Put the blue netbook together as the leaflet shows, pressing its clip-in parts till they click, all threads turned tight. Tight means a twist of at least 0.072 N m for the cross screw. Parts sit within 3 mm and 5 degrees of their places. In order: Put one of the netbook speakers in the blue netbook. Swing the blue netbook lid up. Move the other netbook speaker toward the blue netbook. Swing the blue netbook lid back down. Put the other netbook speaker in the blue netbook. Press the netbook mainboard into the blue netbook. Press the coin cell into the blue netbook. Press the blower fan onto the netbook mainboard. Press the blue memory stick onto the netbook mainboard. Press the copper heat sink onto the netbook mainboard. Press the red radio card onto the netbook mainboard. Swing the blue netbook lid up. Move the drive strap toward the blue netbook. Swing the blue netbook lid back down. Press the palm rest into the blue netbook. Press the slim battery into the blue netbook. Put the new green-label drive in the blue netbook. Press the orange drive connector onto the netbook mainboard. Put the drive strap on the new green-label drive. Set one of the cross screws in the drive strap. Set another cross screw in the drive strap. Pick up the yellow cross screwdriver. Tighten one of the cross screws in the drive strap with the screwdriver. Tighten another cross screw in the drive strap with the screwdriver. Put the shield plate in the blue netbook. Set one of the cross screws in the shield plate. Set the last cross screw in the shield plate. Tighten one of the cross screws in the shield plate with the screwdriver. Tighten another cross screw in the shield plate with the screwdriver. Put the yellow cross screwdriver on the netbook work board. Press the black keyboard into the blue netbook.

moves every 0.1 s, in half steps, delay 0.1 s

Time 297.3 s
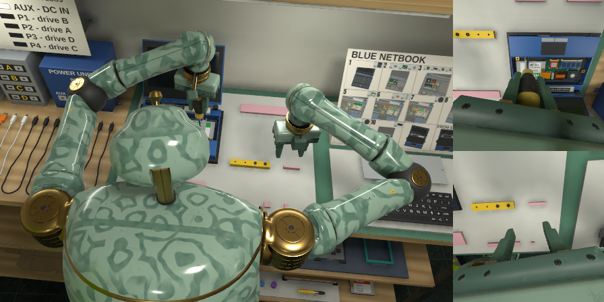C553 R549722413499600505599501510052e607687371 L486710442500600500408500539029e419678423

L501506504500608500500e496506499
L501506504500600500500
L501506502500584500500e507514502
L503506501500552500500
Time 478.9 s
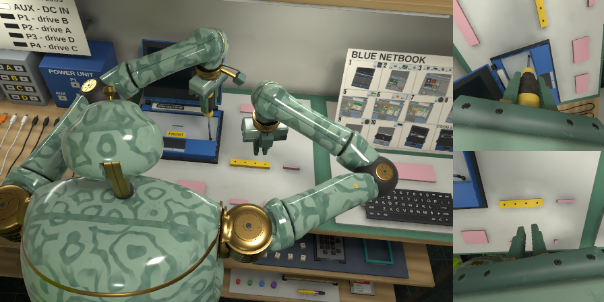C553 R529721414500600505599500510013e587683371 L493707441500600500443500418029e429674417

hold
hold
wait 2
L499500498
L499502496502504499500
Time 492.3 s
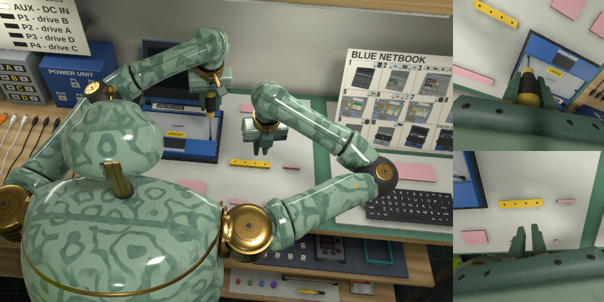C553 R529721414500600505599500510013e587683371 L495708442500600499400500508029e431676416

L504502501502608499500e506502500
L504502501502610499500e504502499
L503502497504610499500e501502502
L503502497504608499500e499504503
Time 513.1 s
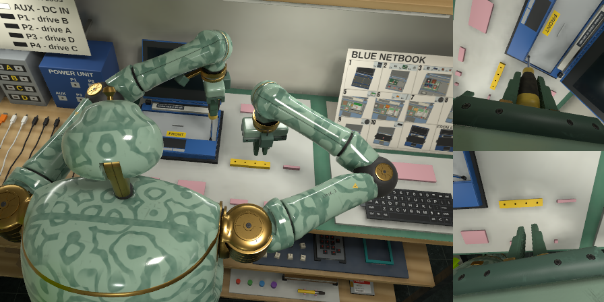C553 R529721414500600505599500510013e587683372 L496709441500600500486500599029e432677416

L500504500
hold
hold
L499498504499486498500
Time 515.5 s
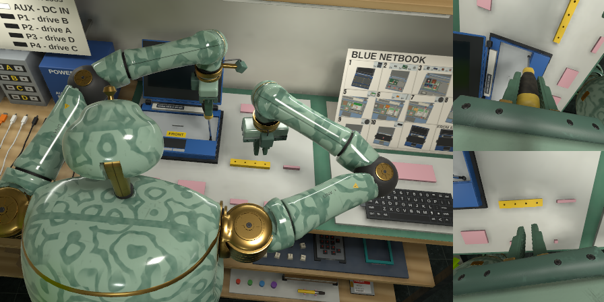C553 R529721414500600505599500510013e587683371 L493708440500600501511501401029e426663415

L502498493499394498500e504506501
L503498495499396498500e506504498
L507500496500396500500e507498496
L508498498500396500500e509498495
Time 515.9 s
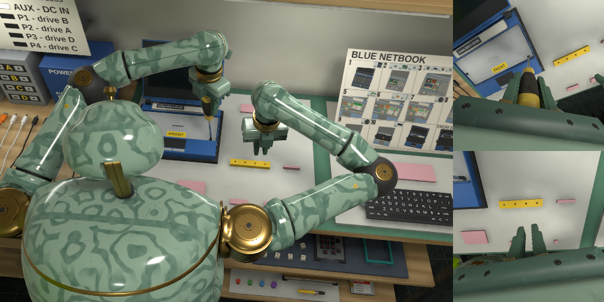C553 R529721414500600505599500510013e587683372 L494708440500600500578500437029e426663415

L506498498499396498500e506500498
L503498501499404498500e502508499
L504500501500422500500
L503504497502454499500
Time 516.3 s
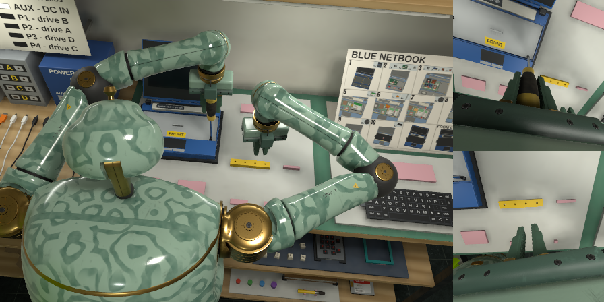C553 R529721414500600505599500510013e587683371 L495708440500600500599500513029e428663414

L499508498502482499500
L497508499
hold
hold
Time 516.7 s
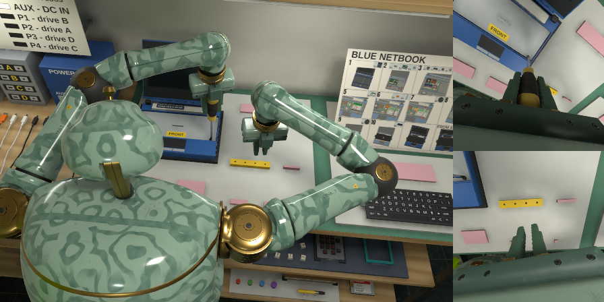C553 R529721414500600505599500510013e587683371 L495708439501600501596499527029e428662414

hold
L498508501498520501500
L498508501498540501500
L496508501498548501500
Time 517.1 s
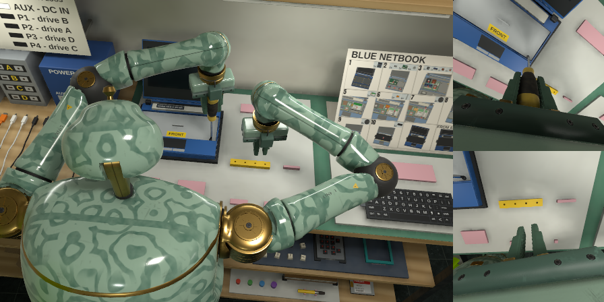C553 R529721414500600505599500510013e587683371 L495708439500600500598500519029e428664414

L497508499501548502500
L497508499501548502500
L497508499501548502500
L494508500500548500500
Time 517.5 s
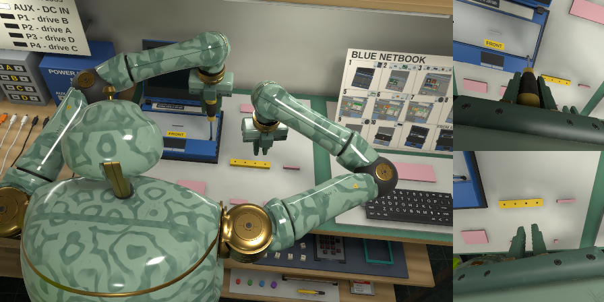C553 R529721414500600505599500510013e587683371 L495708439500600501599500485029e427666415

L494508502500550500500
L497508503499550503500
L497508505499548503500
L496508501501548502500
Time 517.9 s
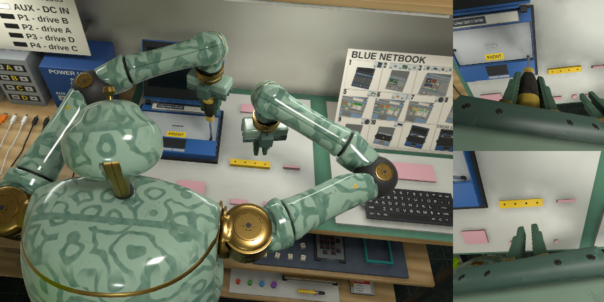C553 R529721414500600505599500510013e587683371 L494708439501600500590499456029e427668416

L496508499503548501500
L499508503501548502500
L497508503501548502500e502526506
L497508503501548502500
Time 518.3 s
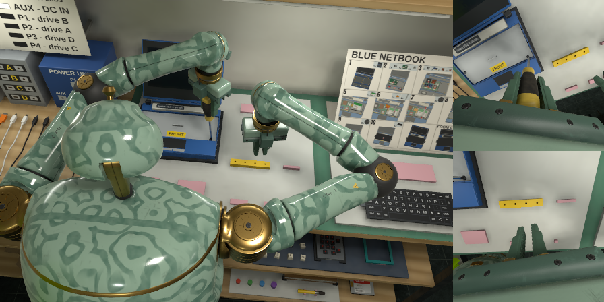C553 R529721414500600505599500510013e587683371 L494708439501600500570499429029e427671417

L499510504501548502500
L499506503500550500500
L499504498502548499500
L497504503499548498500
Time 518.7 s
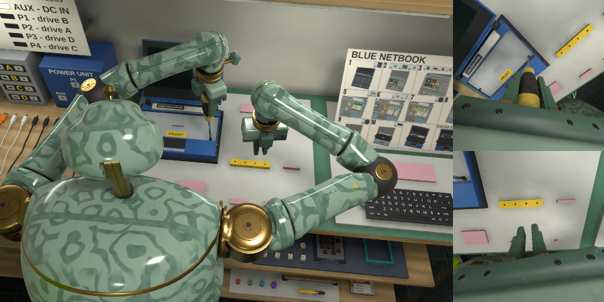C553 R529721414500600505599500510013e587683371 L493709440500600500537500407029e427675418

L499504503500548500500
L499504503500548500500
L499504503500548500500e501506502
L499504503500548500500e496496501
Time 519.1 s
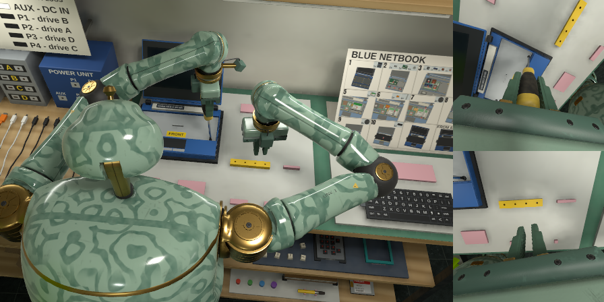C553 R529721414500600505599500510013e587683371 L493709440500600500504500400029e428677418

L499504503500548500500
L499504503500548500500
L503504501501548502500e501500497
L503504501501548502500
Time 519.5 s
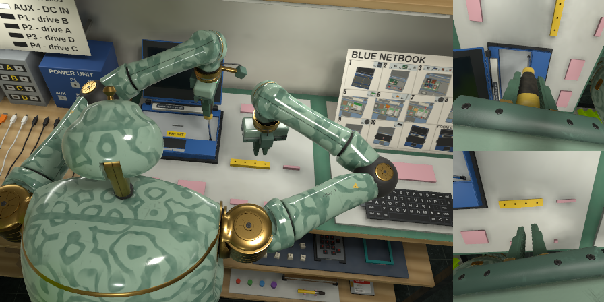C553 R529721414500600505599500510013e587683371 L493709441500600500470500405029e428677418

L501504502500548500500e500502500
L501504502500548500500
L501504502500548500500
L501504502500548500500e500500500
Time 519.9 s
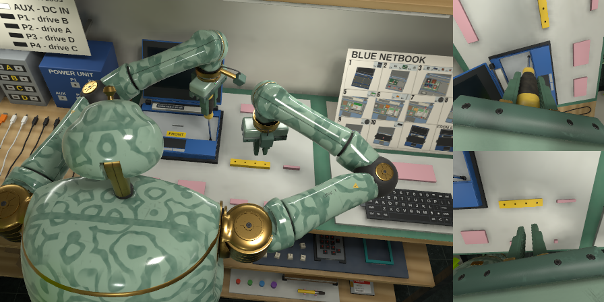C553 R529721414500600505599500510013e587683371 L493709441500600500444500417029e428677418

L501504502500548500500
L501504502500548500500
L503504501501550502500e501500497
L501504504500550500500
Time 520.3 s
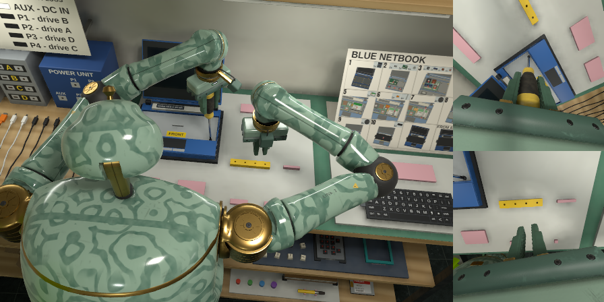C553 R529721414500600505599500510013e587683371 L494709442500600500417500445029e429677417

L501504502500546500500
L500504500502536499500e497500503
L500500500500498500500e500500500
hold
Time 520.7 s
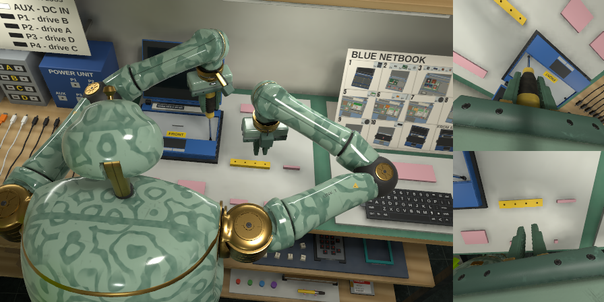C553 R529721414500600505599500510013e587683371 L494709442500600500405500468029e429677417

hold
hold
hold
L500496500500498500500
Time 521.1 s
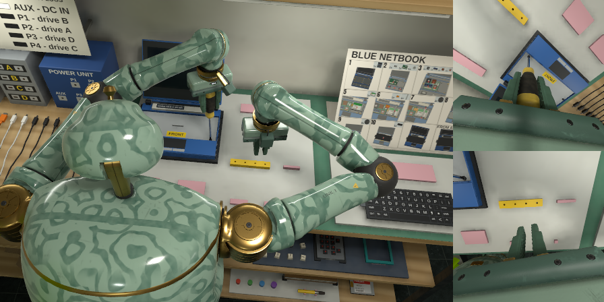C553 R529721414500600505599500510013e587683371 L494709442500600499407500462029e430677417

L500494500500494500500
L499488498
L499486496502496499500
L499490498
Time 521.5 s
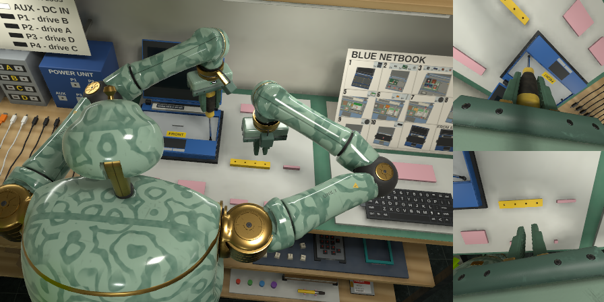C553 R529721414500600505599500510013e587683371 L494708442500600499409500460029e430676417

hold
L499498498
hold
hold
